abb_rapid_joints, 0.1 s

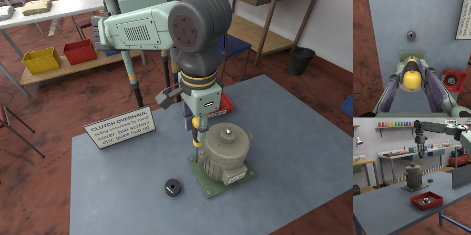R joints 35 115 -87 61 -69 105 116, 828 -15 289, 0 0 -100, -100 -6 0, 31. Torso joints 617. Base. Camera 1074 -124 628, -66 16 -74, 32 95 -8
MoveAbsJ [34.8,115.3,-86.6,60.9,-68.8,104.8,116.3], vmax, fine, tool0;
g_MoveTo 31.1;
Set_torso [616.6];
Set_base [0.0,0.0,0.0];

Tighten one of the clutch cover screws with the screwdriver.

MoveAbsJ [32.7,117.5,-86.3,55.8,-68.3,107.9,114.2], vmax, fine, tool0;
g_MoveTo 21.7;
